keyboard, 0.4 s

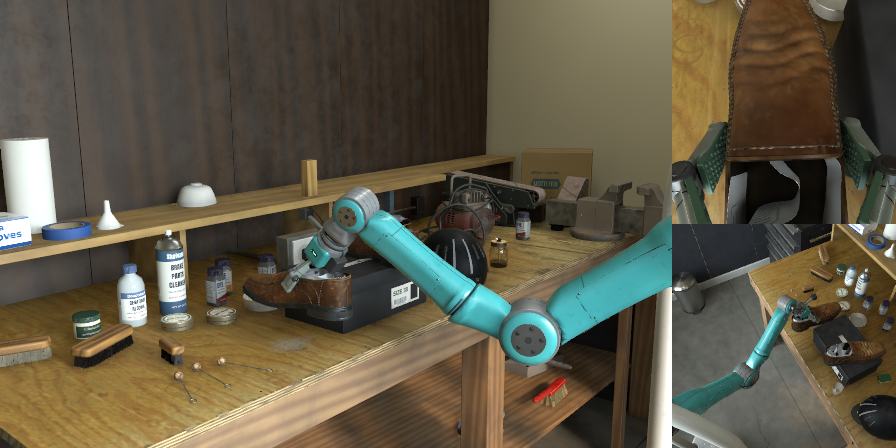R -79 405 1439, -49 75 45, 69 0 73, 82. Camera 534, 0 19 98, 100 2 0

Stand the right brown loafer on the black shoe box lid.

> d11 r75 w18 e2 j2 x10
